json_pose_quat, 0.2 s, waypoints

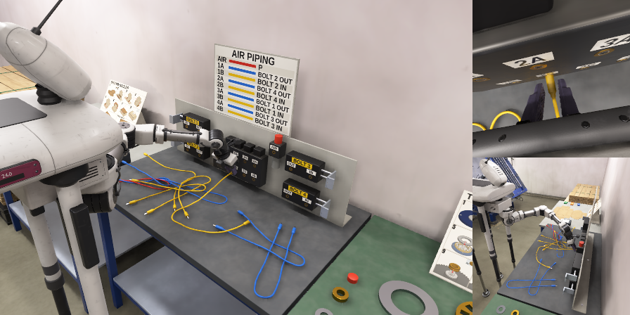R 897 35 930, 49 0 -87, 0 -100 0, 23. Base. Camera -150 -853 1705, 69 57 -46, 65 -76 4
{"arm": {"position": [0.897, 0.035, 0.930], "rotation": [0.000, 0.967, -0.001, 0.254], "gripper": 0.023}, "base": [0.000, 0.000, 0.000]}

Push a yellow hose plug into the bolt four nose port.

{"arm": {"position": [0.894, 0.034, 0.937], "rotation": [-0.001, 0.967, -0.001, 0.253]}}
